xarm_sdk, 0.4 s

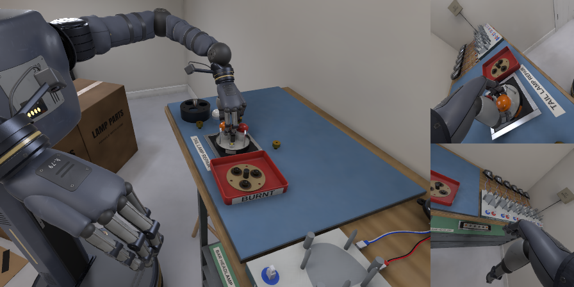R 430 -262 208, 0 0 -100, 100 0 0, 96, tips 15 -12 123, 21 106 124, 4 106 125, -13 107 122, -28 104 102. L 513 236 70, 0 0 -100, -51 86 0, 32, tips 15 -23 124, 24 -70 125, 6 -70 126, -10 -43 56, -22 -42 51. Base. Camera 595 -430 497, -14 79 -59, 98 18 1
right.set_servo_cartesian([430.3, -261.9, 207.8, -180.0, 0.0, 90.0])
right.set_gripper_position(850)
right.move_thumb(15.0, -12.0, 123.1)
right.move_index(21.1, 105.7, 124.2)
right.move_middle(4.0, 106.3, 125.3)
right.move_ring(-12.5, 106.7, 121.6)
right.move_little(-28.1, 104.4, 102.2)
left.set_servo_cartesian([513.4, 236.1, 70.1, -179.8, -0.2, -149.2])
left.set_gripper_position(286)
left.move_thumb(14.7, -22.8, 124.2)
left.move_index(23.8, -70.3, 125.5)
left.move_middle(6.4, -69.8, 125.6)
left.move_ring(-10.1, -43.1, 55.8)
left.move_little(-21.8, -41.9, 50.6)
base.move(0.0, 0.0, 0.0)

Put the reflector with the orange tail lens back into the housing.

right.set_servo_cartesian([430.4, -261.9, 207.8, -180.0, 0.0, 90.0])
left.set_servo_cartesian([513.5, 236.0, 70.2, -179.8, -0.2, -149.2])
left.set_gripper_position(306)
left.move_thumb(14.6, -20.8, 124.2)
left.move_index(23.7, -71.8, 125.5)
left.move_middle(5.9, -71.4, 124.7)
left.move_ring(-10.2, -43.3, 55.6)
left.move_little(-21.4, -41.9, 50.6)
